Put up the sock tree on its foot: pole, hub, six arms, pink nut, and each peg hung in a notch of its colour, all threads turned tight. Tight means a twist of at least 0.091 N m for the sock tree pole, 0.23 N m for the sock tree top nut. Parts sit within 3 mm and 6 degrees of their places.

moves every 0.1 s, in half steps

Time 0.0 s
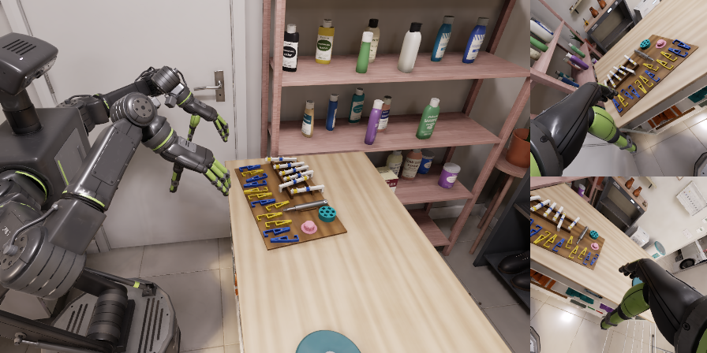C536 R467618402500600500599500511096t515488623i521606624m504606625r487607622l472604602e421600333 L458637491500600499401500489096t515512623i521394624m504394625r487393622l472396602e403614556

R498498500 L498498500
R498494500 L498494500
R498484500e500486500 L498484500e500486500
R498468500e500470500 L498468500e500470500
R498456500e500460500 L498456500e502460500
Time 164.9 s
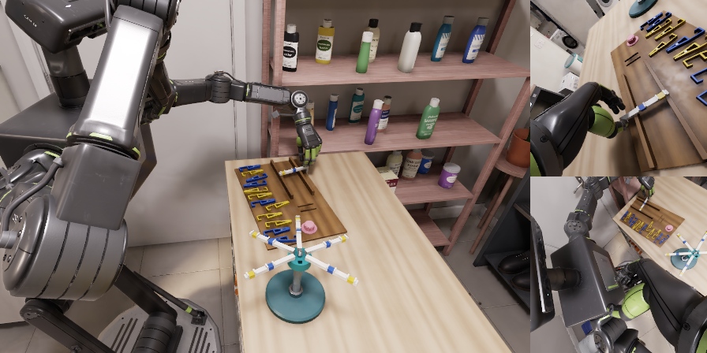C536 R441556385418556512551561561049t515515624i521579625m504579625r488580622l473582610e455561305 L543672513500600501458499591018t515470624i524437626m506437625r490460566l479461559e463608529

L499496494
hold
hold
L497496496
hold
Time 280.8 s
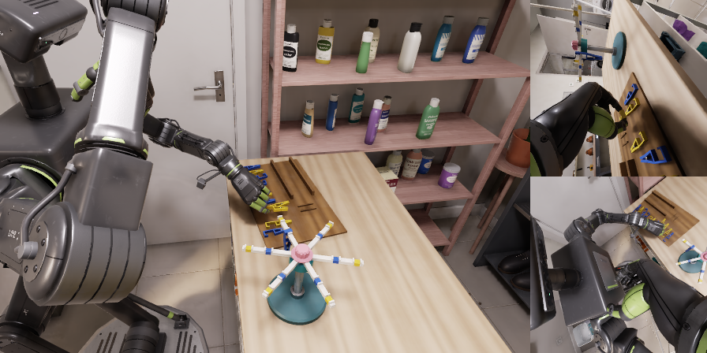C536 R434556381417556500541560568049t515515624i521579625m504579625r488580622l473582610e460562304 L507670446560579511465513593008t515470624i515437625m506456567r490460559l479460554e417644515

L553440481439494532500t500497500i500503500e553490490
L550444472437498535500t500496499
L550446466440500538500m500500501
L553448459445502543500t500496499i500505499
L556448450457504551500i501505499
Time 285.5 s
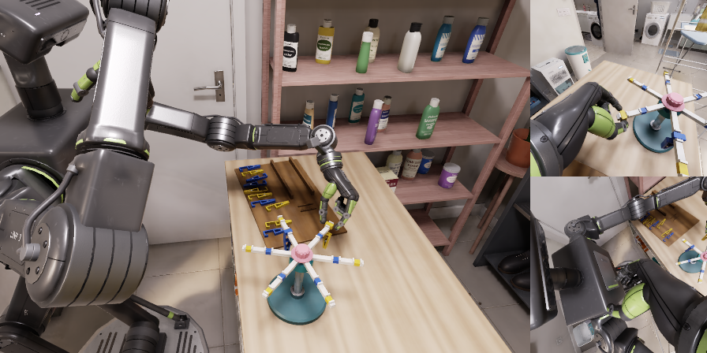C536 R434556381417556500541560568049t515515624i521579625m504579625r488580622l473582610e460562304 L547645402466580450420504560012t515472624i516434626m507456567r490459559l478460554e473618467

Lt500501500m500501503r500500502l501501502
Lt500501500m500502504r500500503l501501504
L496496501i499499500m500501504r500499503l501501504
Lt500501500r500500502
L496490503m500500502r500500502l500500502
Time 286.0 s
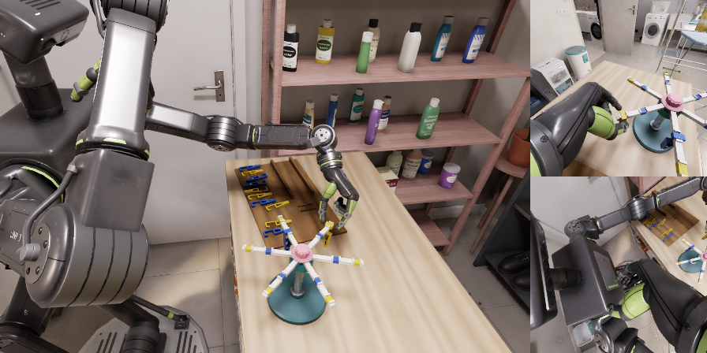C536 R434556381417556500541560568049t515515624i521579625m504579625r488580622l473582610e460562304 L546645402466580450420504560013t515473624i515433626m507458571r490458563l479461558e473618467

L495474505500498500500m500500502
L488460521500490500500r500500502
L474458546500480502500r500501501
L460466567501472504500m499499501r500501501e463530595
L448484588499462504500r500501501
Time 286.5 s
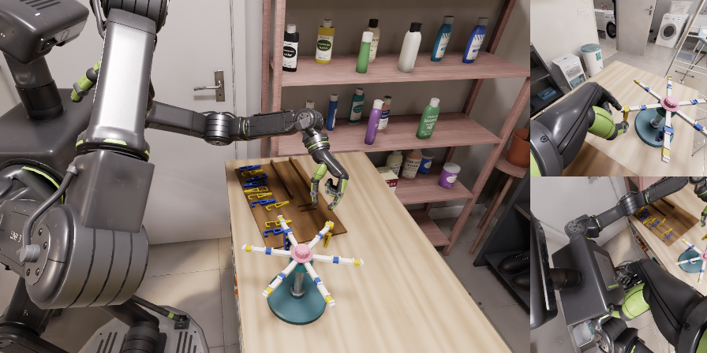C536 R434556380417556500541560568049t515515624i521579625m504579625r488580622l473582610e460562304 L541636413475580445411503545013t515473624i515433626m506457573r490459565l479461559e469622481

L438504602499454506500
L437516604500448510500m500499501
L438520600500444512500
L438526598500440512500
L437528596502438512500
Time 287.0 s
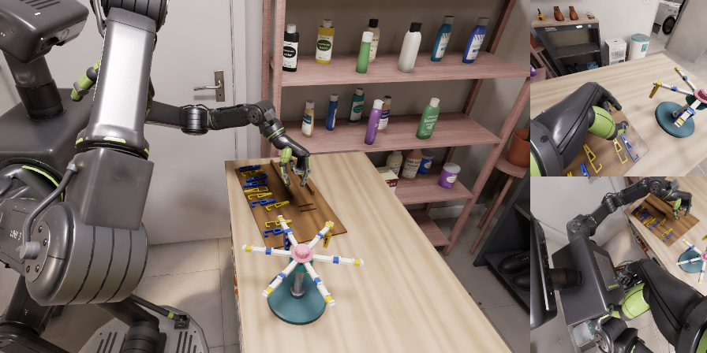C536 R434556381417556500541560568049t515515624i521579625m504579625r488580622l473582610e460562304 L525642442499578438400494493014t515473624i515433626m506456574r490460566l479461559e445630510

L439530593504434511500
L441532593506432509500
L440532591507432507500
L442532589509430506500
L443534586509430504500
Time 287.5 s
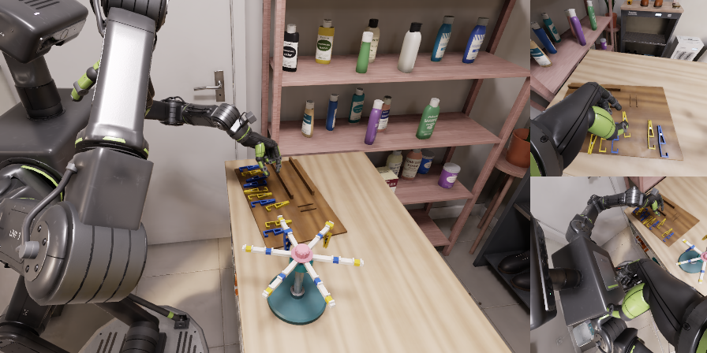C536 R434556381417556500541561568049t515515624i521579625m504579625r488580622l473582610e460562304 L510651468531583453426490433014t515473624i515433626m506456574r490460566l479461559e423629524

L443536584508430500500
L441536585510430498500
L442538587510428498500
L442540589507430497500
L442542587507432497500
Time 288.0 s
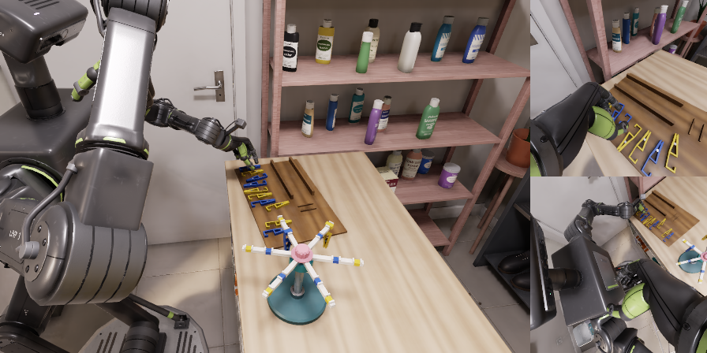C536 R434556381417556500541561568049t515515624i521579625m504579625r488580622l473582610e460562305 L495662493554583487482496402014t515473624i515433626m506456574r490460566l479461559e410631526

L442544589506434497500e471510498
L445546586503440495500e469506500
L450546577504448497500e471506499
L457546563502460500500
L473538538502476500500
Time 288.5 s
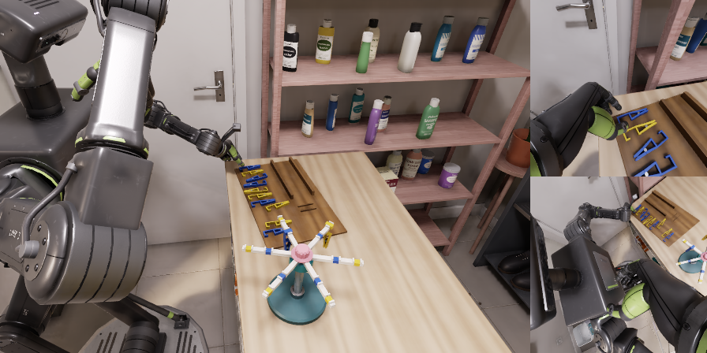C536 R434556381417556500541561568049t515515624i521579625m504579625r488580622l473582610e460562305 L482675515555582515529498404014t515473624i515433626m506456574r490460566l479461559e402632526

L487530515500488502500
L494514503
hold
L498498498
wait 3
L499498496
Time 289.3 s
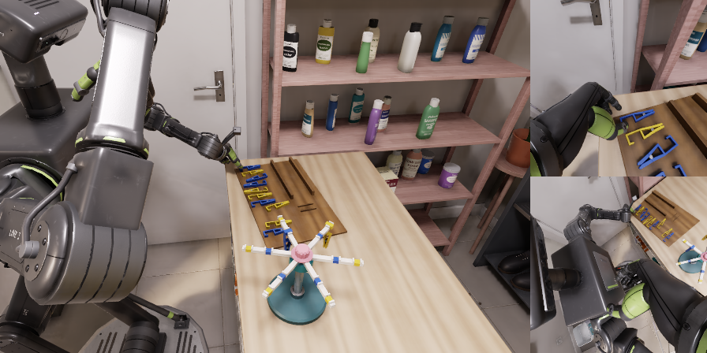C536 R434556381417556500541561568049t515515624i521579625m504579625r488580622l473582610e460562305 L481678517554582517532499405014t515473624i515433626m506456574r490460566l479461559e401634526

L501498496
hold
hold
L498504500502500498500
L498512500
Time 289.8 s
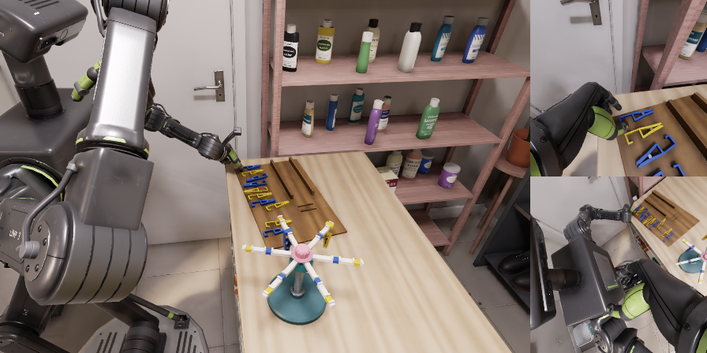C536 R434556381417556500541561568049t515515624i521579625m504579625r488580622l473582610e460562305 L482679516555582517532499405014t515473624i515433626m506456574r490460566l479461559e401634525

L498516500
L498514500
L496508503
L495502507
L497502505
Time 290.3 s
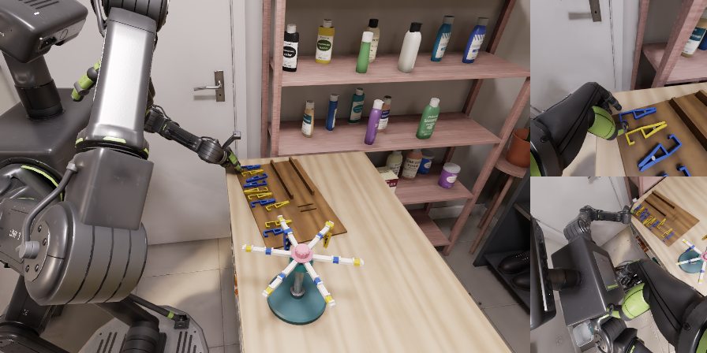C536 R434556381417556500541561568049t515515624i521579625m504579625r488580622l473582610e460562305 L482682517555582517532499405014t515473624i515433626m506456574r490460566l479461559e400635525

L498504500
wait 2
L498500498
hold
Lt499496500i500506500
hold
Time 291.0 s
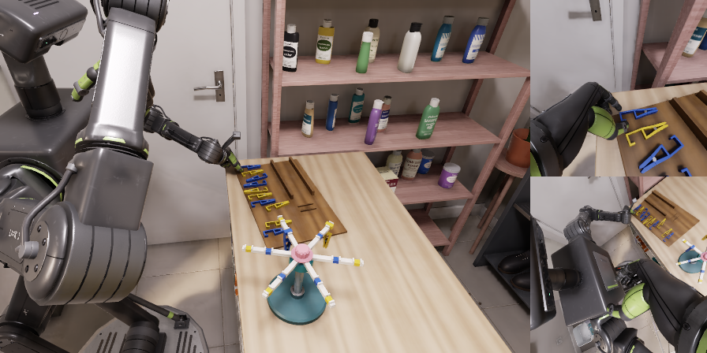C536 R434556381417556500541561568049t515515624i521579625m504579625r488580622l473582610e460562305 L482683517555582517532499405012t516472624i515435626m506456574r490460566l479461559e400635525

Li501506500
Lt499496500i501506500
Lt499498499i501503499
Lt500494498i501507497m500500498r500500499l500500499
Lt500489497i502510496m500500497r500500497l501500497
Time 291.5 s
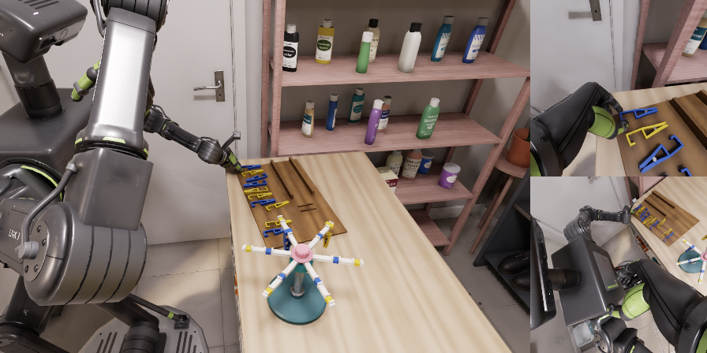C536 R434556381417556500541561568049t515515624i521579625m504579625r488580622l473582610e460562304 L482683517555582517532499405009t516471624i516439625m506456574r490460566l479461559e400635525

Lt500488497i501510497
L498498498m500500497r500500497
L498484498m500500497r500500497l501500498
L499462496498502500500t499491498i501508498m500500497l500500498
L502434489497512505500t500495499i501505499m500500497r500500497l500500498e507458525
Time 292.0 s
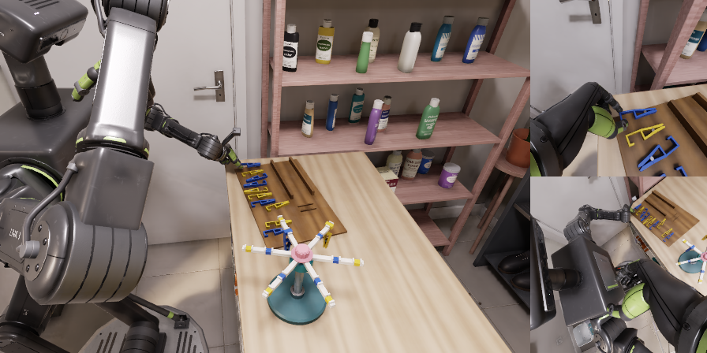C536 R434556381417556500541561568049t515515624i521579625m504579625r488580622l473582610e460562305 L482679517555582516531498405007t516470624i515439625m506456569r490460561l479461555e400634525

L505412483498524509500t500496499i501504499m500500497l500499498e510438533
L509396472496532509500m500500497r500499498e511430535
L513390461492538512500l500499499
L515392450490542512500t501495499r500498500
L518398444492546510500t501493498i500506498r499499500
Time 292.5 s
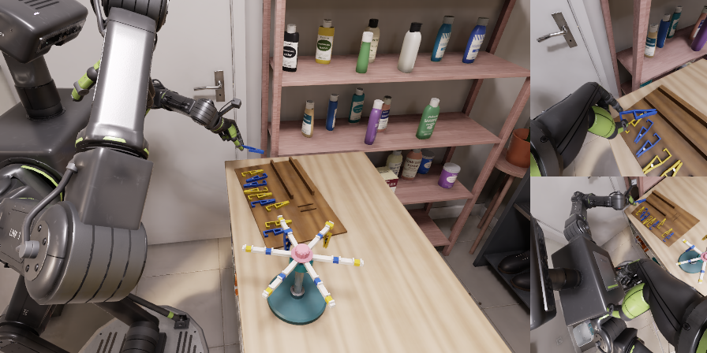C536 R434556381417556500541561568049t515515624i521579625m504579625r488580622l473582610e460562305 L485652508548587495501494400008t516471624i516439626m506456566r490459559l479459553e404617533

L521404439492548510500t501492498i500507498m500500499r499499499
L522406435492550510500t501491498i501508498m500499498r500499498l500499499
L525410428493554507500t501490498i502510497r500499498l500499498
L526416424495556507500t501489497i502511496r500499498
L527418419499558504500m500500499e578490483
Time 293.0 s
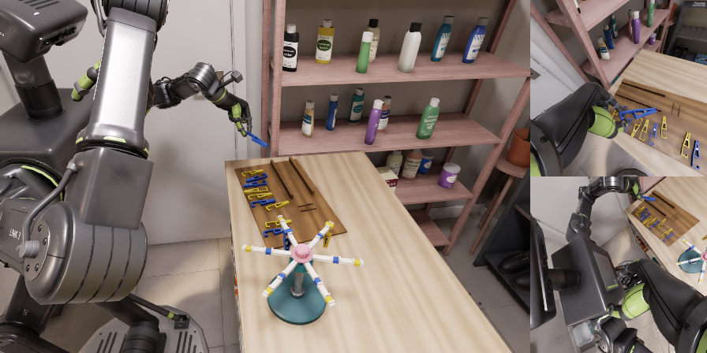C536 R434556381417556499541561568049t515515624i521579625m504579625r488580622l473582610e460562305 L491625486529590468449486415008t516470624i516440625m506455564r490457557l478458551e418615532

L530422415502558500500e575462485
L530426413506558497500i501510497m500500499e569446487
L531428408509558496500e572444482
L532432404513560493500e579458468
L534436402516560489500e583466453
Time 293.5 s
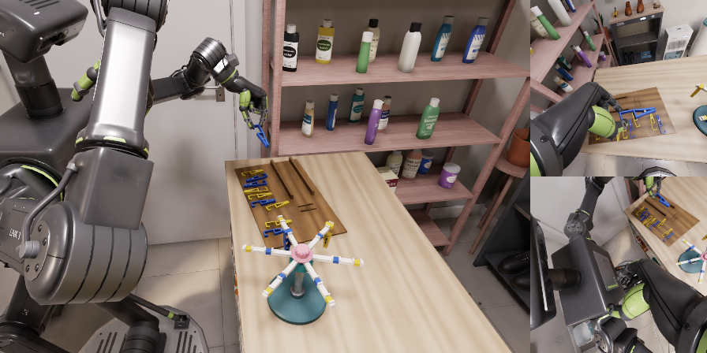C536 R434556381417556499541561568049t515515624i521579625m504579625r488580622l473582610e460562304 L500606461512593466411495456007t516469624i515439625m506455563r490457556l478458551e440603525

L535442399520558486500e578462450
L535448397524558485500e578456438
L534452393529558484500e576464432
L533458390531556482500
L535466389533556479500
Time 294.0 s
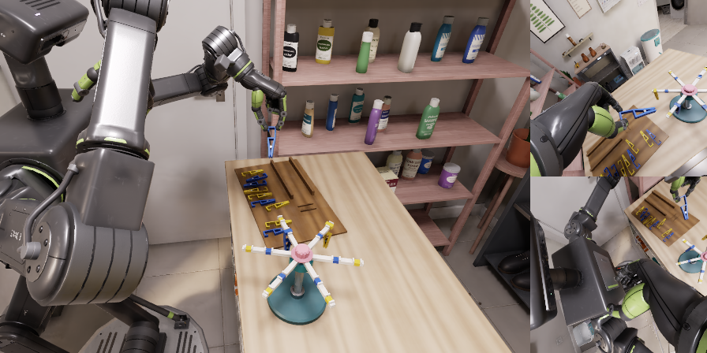C536 R434556381417556499541561568049t515515624i521579625m504579625r488580622l473582610e460562305 L510594432512598486402514511007t516469624i515439625m506455563r490457556l478458551e461592507

L535472389534556477500
L537484389534554477500
L537492389534552477500
L537502389534552475500
L538512391534554475500e524484424
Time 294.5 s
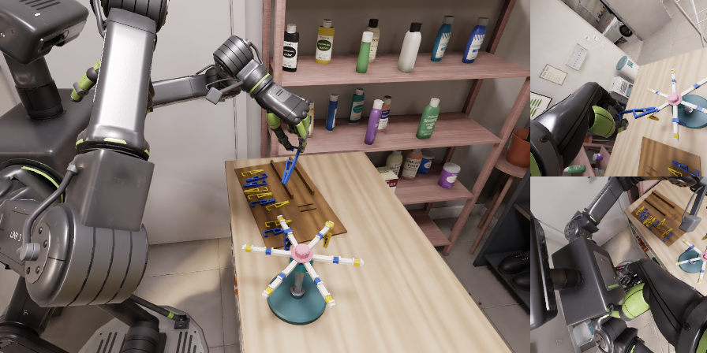C536 R434556381417556499541560568049t515515624i521579625m504579625r488580622l473582610e460562305 L520591405529595507422520559007t516469624i515439625m507455563r490457556l478458551e474585483

L539524395532554477500
L539536399528552478500
L539552407524550479500
L538564415522550479500
L535578428519550480500
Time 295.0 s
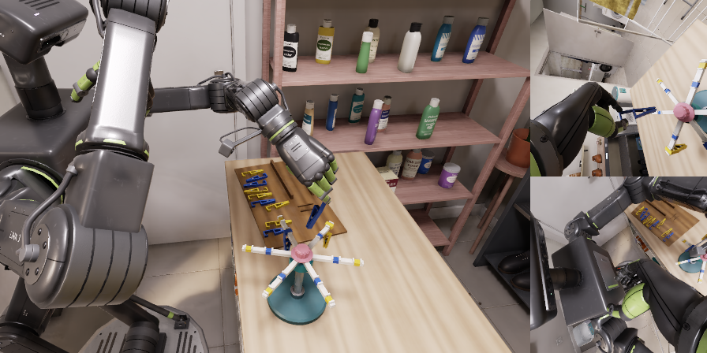C536 R434556380417556500541560568049t515515624i521579625m504579625r488580622l473582610e460562304 L533604374555583511468508595007t516469624i515439625m507455563r490457556l478458551e478587463

L533590441517548482500
L530602457513546483500
L526610475507544484500e497560496
L520608496504538487500
L514596509502530489500
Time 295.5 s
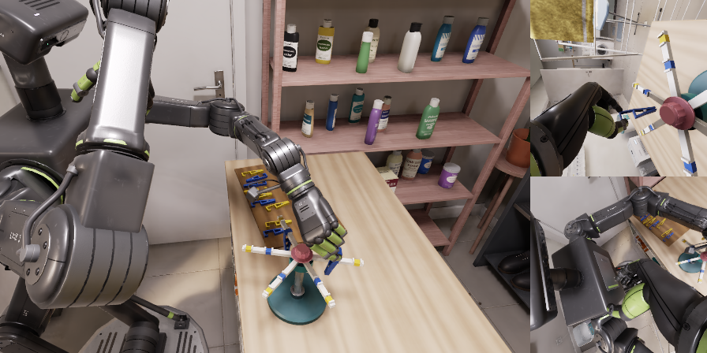C536 R434556380417556500541560568049t515515624i521579625m504579625r488580622l473582610e460562305 L541632365568573495509500600007t516469624i515439625m507455563r490457556l478458551e478601459

L507572515501520494500t501492498i501509497
L503544514500510498500t501495499i501506499
L500520508t501496499i501504499m500501502r500500501l500500501
Lt500496499r500501502l501501502
Lm500501503
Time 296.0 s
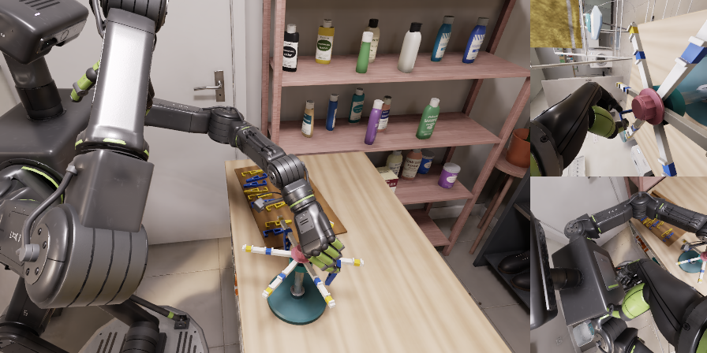C536 R434556380417556500541560568049t515515624i521579625m504579625r488580622l473582610e460562304 L542641367569572490515499599008t517470624i516438626m507456564r490458558l478459553e477608461

hold
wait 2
L497498505
L495498507
hold
hold
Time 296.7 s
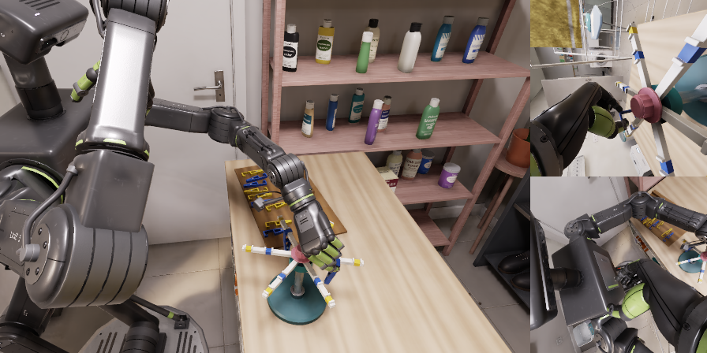C536 R434556380417556500541560568049t515515624i521579625m504579625r488580622l473582610e460562305 L542641367569572490515499599008t517470624i516438626m507456566r490458559l479459553e477608462

hold
L499498504496500499500
L500498508492500500500
L498498511490500502500
L498496511490500502500
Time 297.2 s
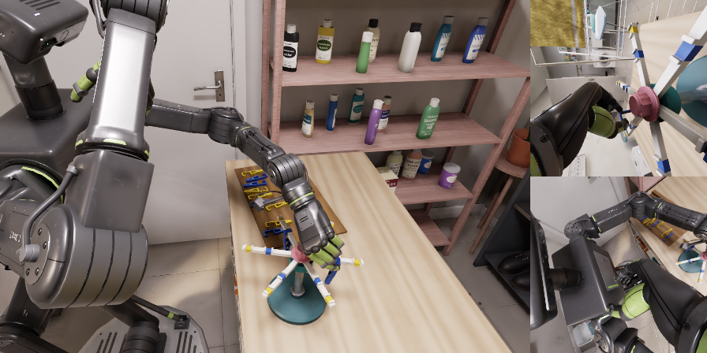C536 R434556380417556500541560568049t515515624i521579625m504579625r488580622l473582610e460562304 L542641368568572486515504599008t517470624i516438626m507456566r490458559l479459553e476610464

L499498516
L500498520
L500498522
L500498522
L499500515
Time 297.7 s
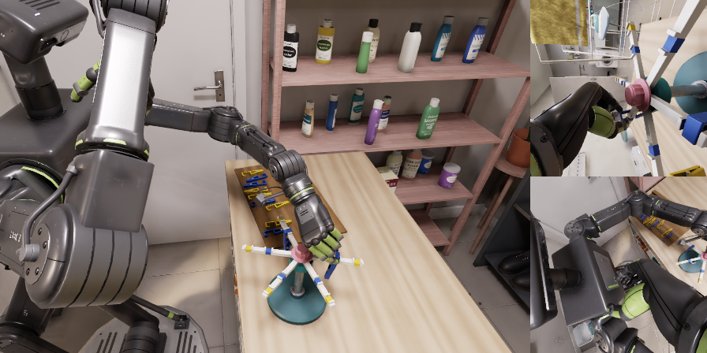C536 R434556380417556500541560568049t515515624i521579625m504579625r488580622l473582610e460562304 L543641373568572485515506599008t517470624i516438626m507456566r490458559l479459553e475611468

L497504507
L496512501
L496516501
L498510500
L498502502
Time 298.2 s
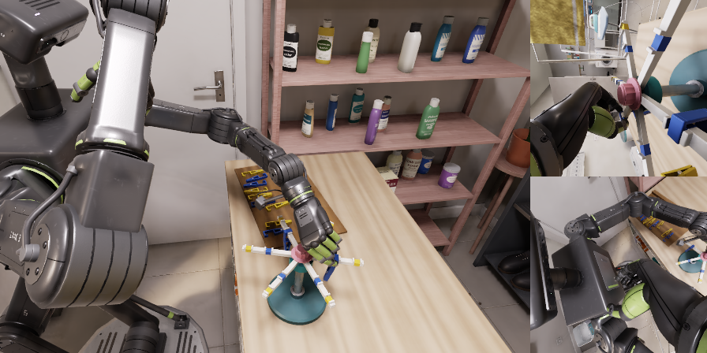C536 R434556380417556500541560568049t515515624i521579625m504579625r488580622l473582610e460562304 L543644374568572485515506599008t517470624i516438626m507456566r490458559l479459553e475613469

hold
hold
Lt500497499i500504499m500500501r500500501l500500501
Lt500499500i500501500r500500501l500500501
Lt500501500i500499500m500500499r500500499l500500499
Lt500503500i500497500m500500499r500500499l500500499
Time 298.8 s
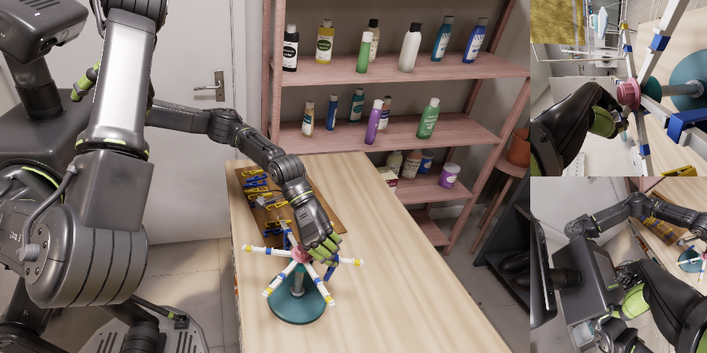C536 R434556380417556500541560568049t515515624i521579625m504579625r488580622l473582610e460562304 L542644374568572485515506599009t517471624i516438626m507456566r490458559l478459554e475613469

Lt500504500i500496500
hold
Lt499500500i499497500m500501503r500500502l500500502
Lt499499500m500500505l500500503
Lt499499500m500500504r500503504l500501503
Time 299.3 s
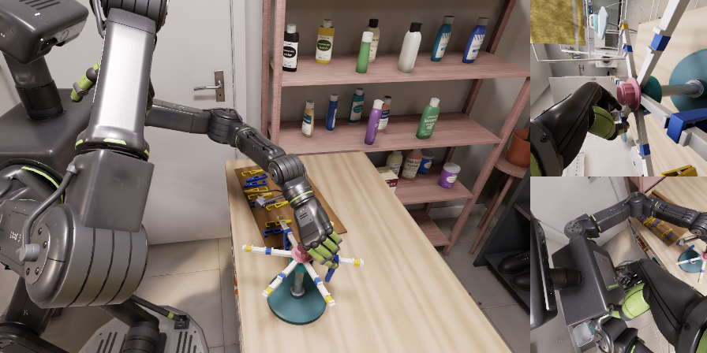C536 R434556380417556500541560568049t515515624i521579625m504579625r488580622l473582610e460562304 L542644374568572485515506599014t516474624i515433626m507457568r490458560l478460554e475613469

Lt499500500m500500502r500502504l500500503
L496494503m500500502
L497480505r500500502l501500502
L494468511498500498500m499499503r500500502
L483464540497500494500m500500502
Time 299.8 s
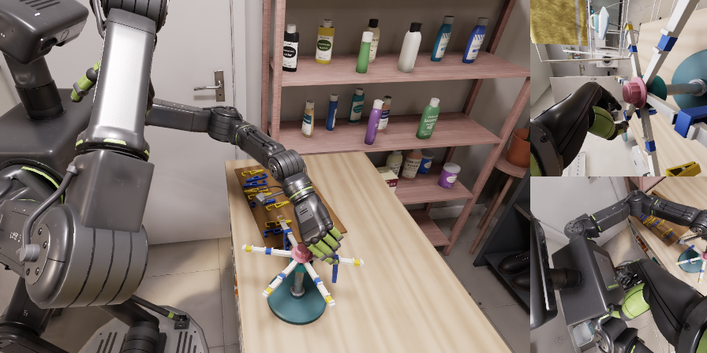C536 R434556380417556500541560568049t515515624i521579625m504579625r488580622l473582610e460562304 L542641374568571484515507599014t515473624i515432626m507457572r490461564l479460558e475611470

L471466571496500491500m500500502l500500501
L463478591494500489500m500500502r500499501e469506600
L458490598489498486500l500501501e455516605
L454498599489496484500
L451506595489492486500
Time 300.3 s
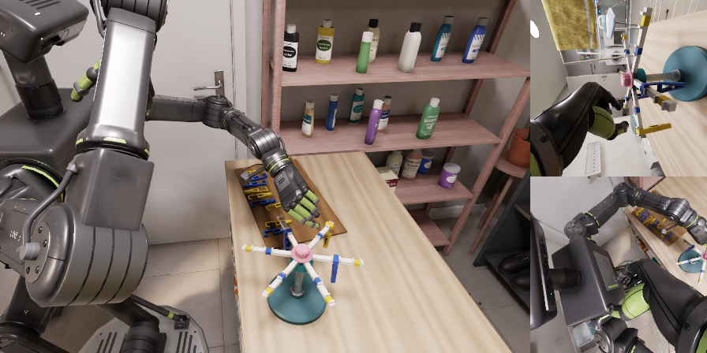C536 R434556381417556500541560568049t515515624i521579625m504579625r488580622l473582610e460562304 L533636398577561481515512598014t515473624i515432626m506457574r490460566l478461559e464615497

L448516590492488489500
L447524586494486491500
L446534580499484494500
L445546572506480499500
L444558558511476504500
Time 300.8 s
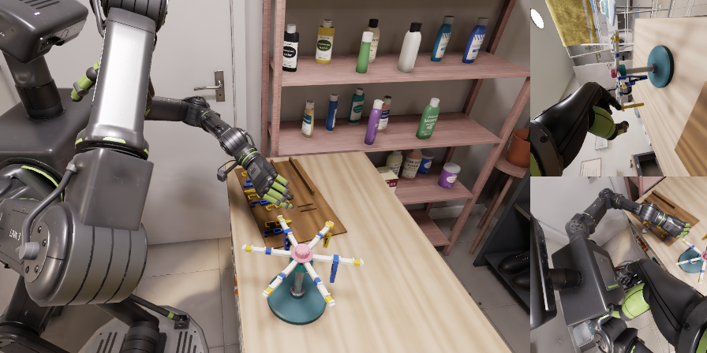C536 R434556381417556500541560568049t515515624i521579625m504579625r488580622l473582610e460562304 L519644422583555491501515599014t515473624i515432626m506457574r490460566l479461559e443624516

L445570543513474506500
L450582526513474506500
L458590512513474506500
L468590502511476506500
L477584496509480504500
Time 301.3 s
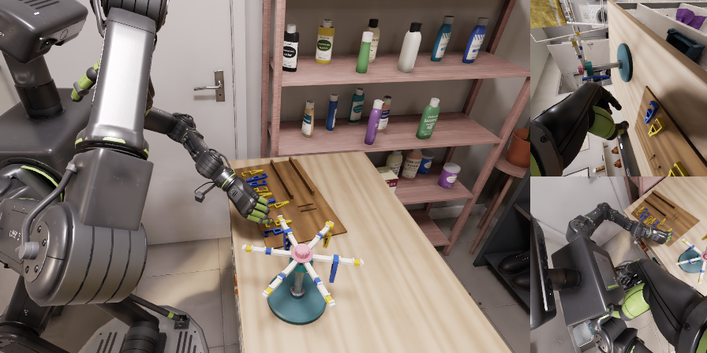C536 R434556381417556500541560568049t515515624i521579625m504579625r488580622l473582610e460562304 L507667430578560517477503597014t515473624i515432626m506457574r490460566l479461559e430640513

L487566494504486501500
L493542497
L498518498
L498504500
hold
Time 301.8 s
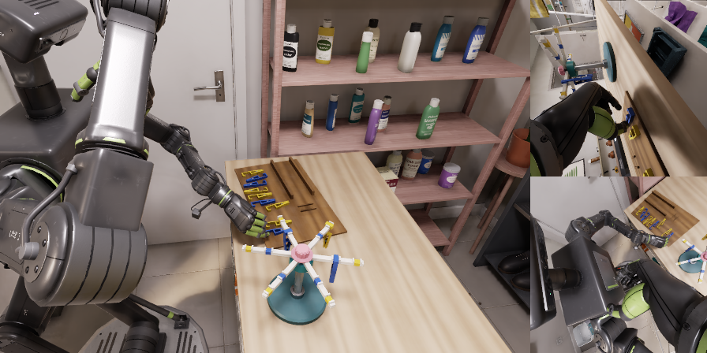C536 R434556381417556500541560568049t515515624i521579625m504579625r488580622l473582610e460562304 L505678429577560522471502596014t515473624i515432626m506457574r490460566l479461559e426647509

hold
hold
hold
L500498498
hold
L500498498
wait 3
L498508500500500502500
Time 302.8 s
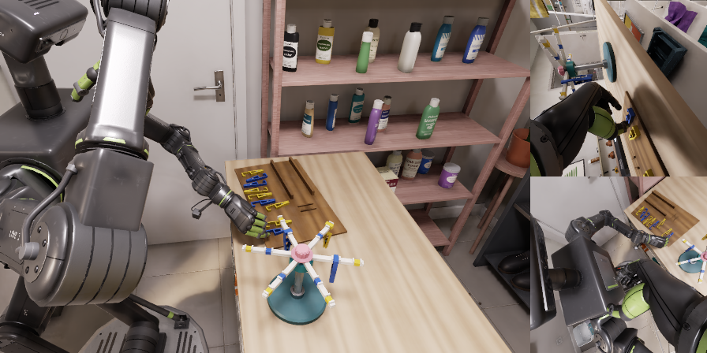C536 R434556381417556500541560568049t515515624i521579625m504579625r488580622l473582610e460562304 L505678429577560522471502596014t515473624i515432626m506457574r490460566l479461559e426647508

L500516500
L500520498
L498518498
L496510501
hold
